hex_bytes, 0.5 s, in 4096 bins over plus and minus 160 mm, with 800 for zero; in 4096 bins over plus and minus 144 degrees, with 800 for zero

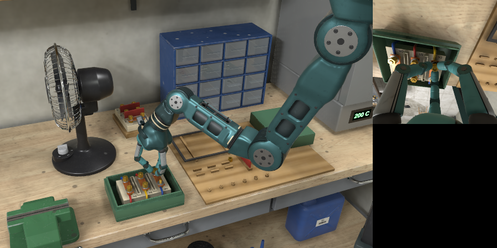R -76 757 965, 0 100 0, 100 0 3, 12, tips 0 -15 150, 13 7 151, -12 7 152. Base. Camera 833, 1 53 85, 100 -2 0

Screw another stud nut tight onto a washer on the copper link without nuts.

7F97FE7FD7FE80074EEB680080080080180F7FC800800800800800800
